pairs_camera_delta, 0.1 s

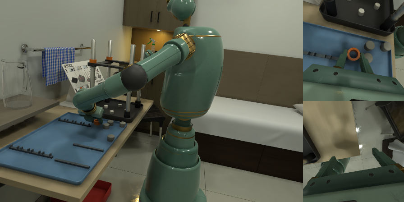R -50 -143 1576, -11 95 29, 19 -27 95, 110. L -281 102 1036, 4 53 85, 97 16 -15, 37. Base. Camera 1231, 11 -95 -29

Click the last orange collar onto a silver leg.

R: position x=+0 y=+0 z=+0 | L: position x=+5 y=-34 z=-8 rotation rx=+0.0 ry=+0.3 rz=+0.1 grip=-10 | base forward=+0 left=+0 turn_left=+0.0
